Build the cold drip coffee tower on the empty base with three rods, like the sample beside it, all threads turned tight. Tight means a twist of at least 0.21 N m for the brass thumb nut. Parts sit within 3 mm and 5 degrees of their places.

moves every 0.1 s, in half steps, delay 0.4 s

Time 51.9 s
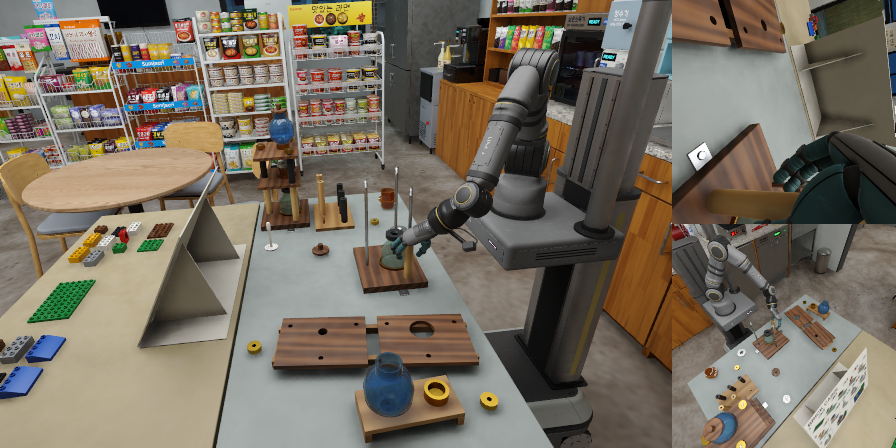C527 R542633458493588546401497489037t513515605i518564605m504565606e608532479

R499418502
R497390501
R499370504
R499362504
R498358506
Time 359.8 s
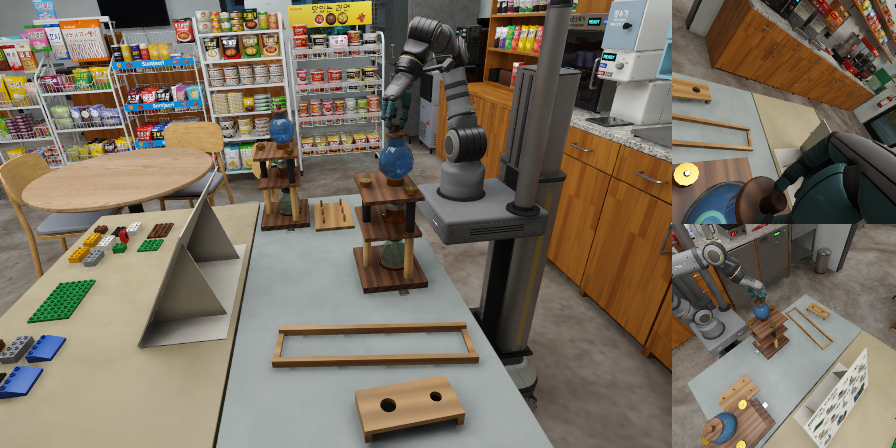C527 R535558477500600500426500433014t513521605i513558606m506536563e585529566

R499508502
R499512502i501500500
R497518501t500499500
R497522501501500498500t500499500
R497524501i500499500
R497524501
R497520501
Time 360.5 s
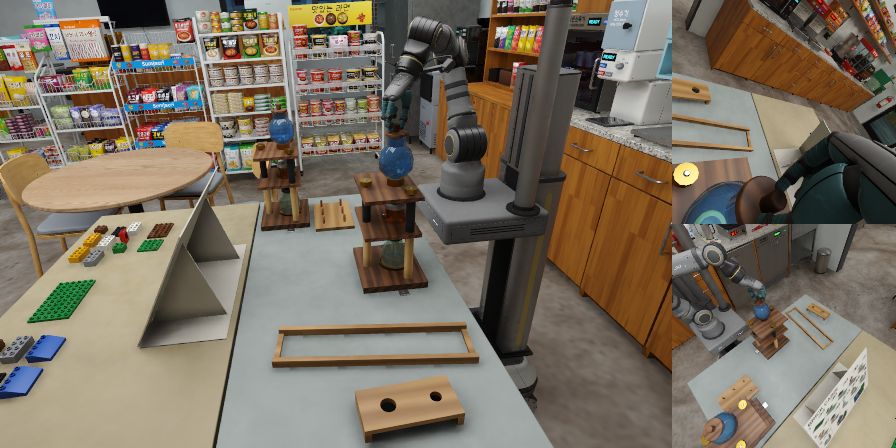C527 R535558477499600499426499433013t513521604i513558605m506536563e585529566

R497510501
R498502499
R498500499
hold
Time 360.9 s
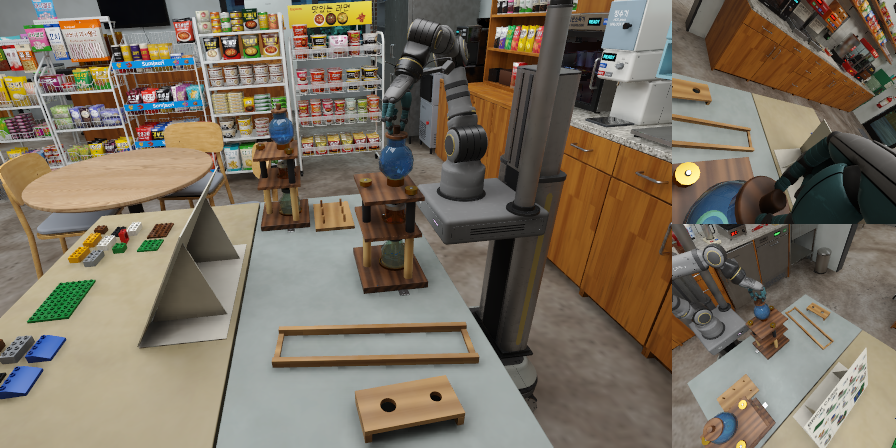C527 R535559477500600499426499433013t513521604i513558605m506536563e585529567

hold
hold
Rt500497500i500503500
Rt500492500i500509500
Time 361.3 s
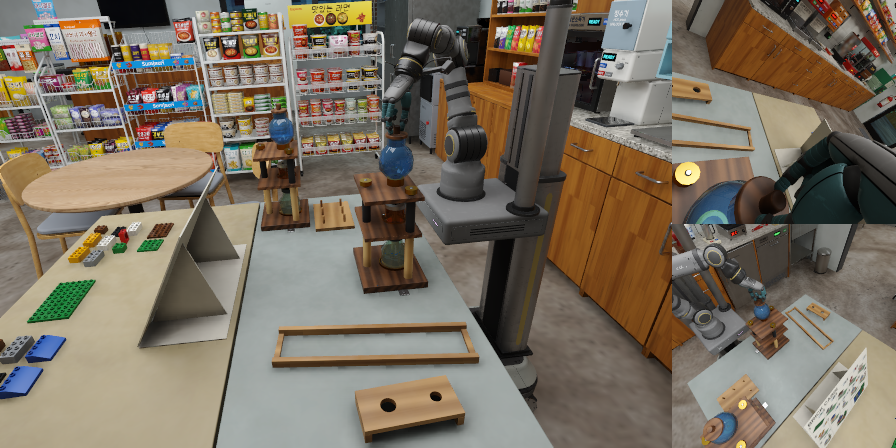C527 R535559477500600499426500433013t513521604i513557605m506536563e585529566

Rt500488500i500516499
Rt500488500i500516499
Rt500493500i500508500
Ri500500501
R497496501i500497501
R497478501
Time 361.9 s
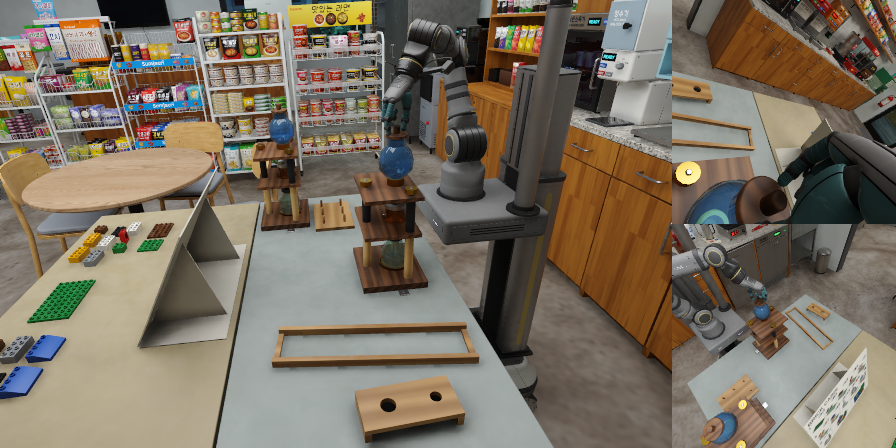C527 R535559477500600500426500433027t513513605i513568605m506536563e585529566

R499458502
R502440505
R509436510
R521446520e497504509
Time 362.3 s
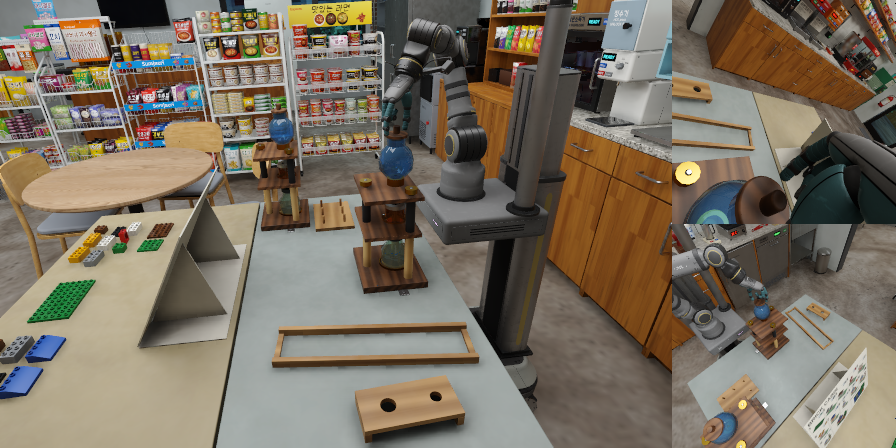C527 R535558477500600500426500433033t512508605i513571606m506536563e585529566

R535460533
R554472551
R567482564
R570488565
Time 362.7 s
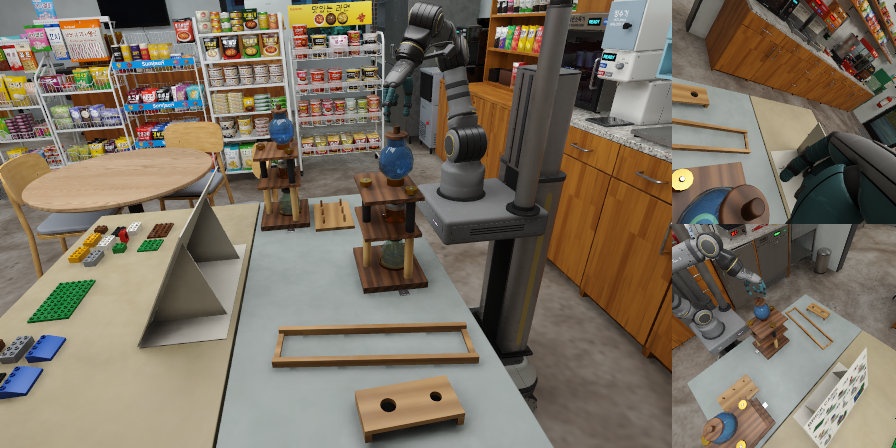C527 R536550478500600500426500433033t512508605i513571606m506536563e586528565

R562490558
R549492547e507524541
R535494533
R521498520
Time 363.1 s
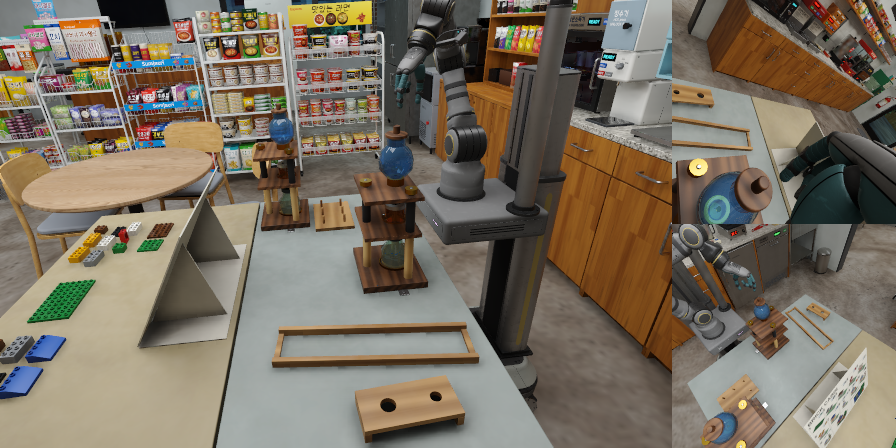C527 R546545487500600499426499433033t512508605i513571606m506536563e587532574

hold
hold
hold
hold
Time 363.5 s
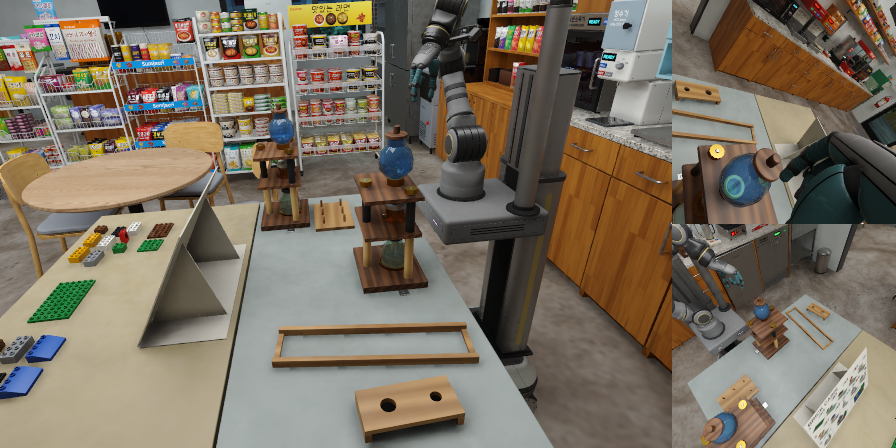C527 R553544493500600499426499433033t512508605i513571606m506536563e588536579

R497498501
hold
hold
hold
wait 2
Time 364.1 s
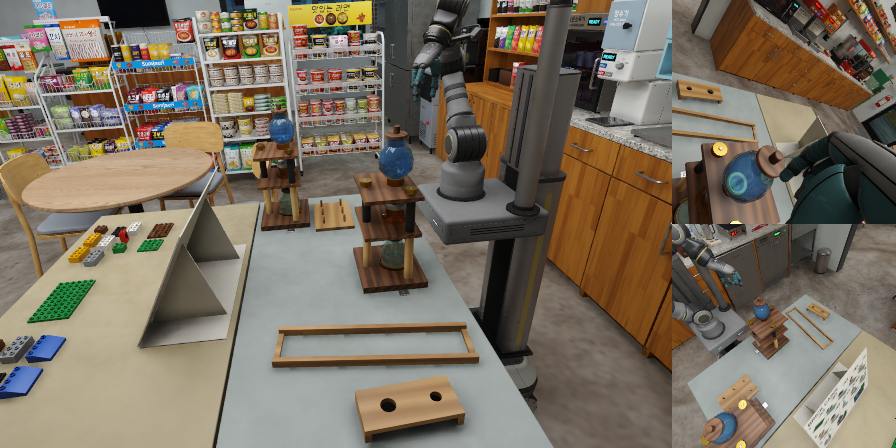C527 R554544494500600500426500433033t512508605i513571606m506536563e588536580

hold
hold
hold
hold
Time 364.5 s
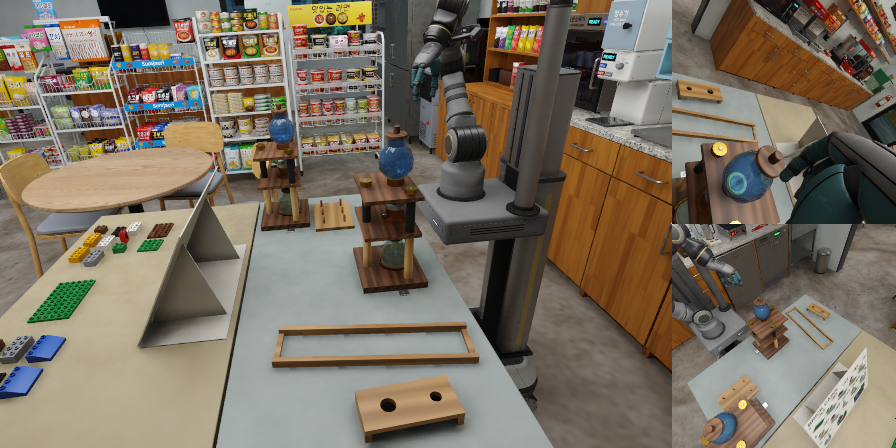C527 R554544494500600500426500433033t512508605i513571606m506536563e588536580

hold
hold
hold
hold
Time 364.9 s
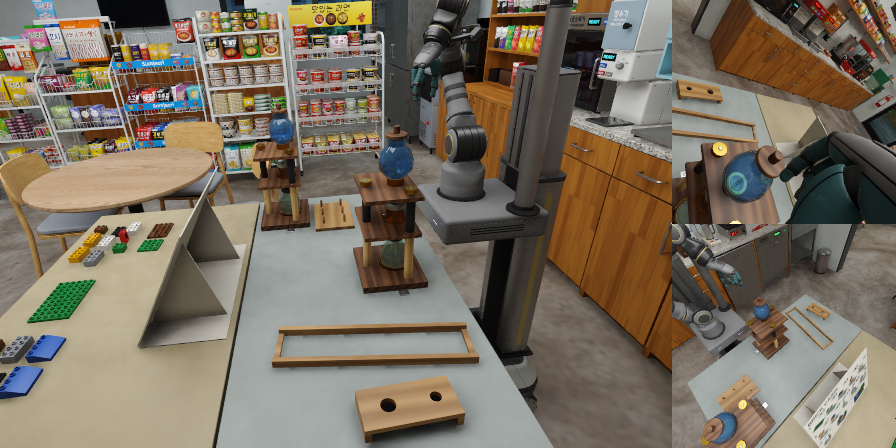C527 R554544494500600500426500433033t512508605i513571606m506536563e588536580

done
